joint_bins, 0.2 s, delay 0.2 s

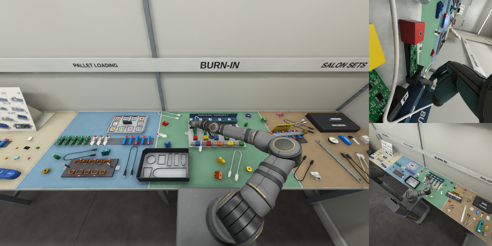R joints 55 74 65 106 -35 -3 -110, 601 87 56, 82 1 -57, 1 100 3, 3, tips 15 28 90, 15 49 92, 6 37 53. Torso joints 547. Base. Head 0 48. Camera 18 158 698, 67 0 -74, 0 -100 0

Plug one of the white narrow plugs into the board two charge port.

128 128 128 128 128 128 128 0 128 128 128 128 128 128 128 128 128 128 128 128 128 128 128
